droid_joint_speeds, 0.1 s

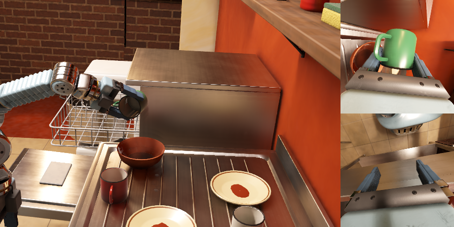R joints -16 -3 26 84 -15 111 37, 313 -139 942, 0 0 -100, 0 100 0, 94. L joints 11 -4 31 76 -52 59 -70, 545 321 1069, 84 30 -45, 50 -10 86, 73. Torso joints 247. Camera 646 -794 1529, 1 92 -39, 100 1 5

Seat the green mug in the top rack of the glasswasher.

[0.01, -0.01, -0.01, 0.04, 0.00, -0.03, -0.01, 0.00, 0.72, -0.56, -0.22, 0.05, 1.50, -0.22, -0.13, 0.33, 0.008]
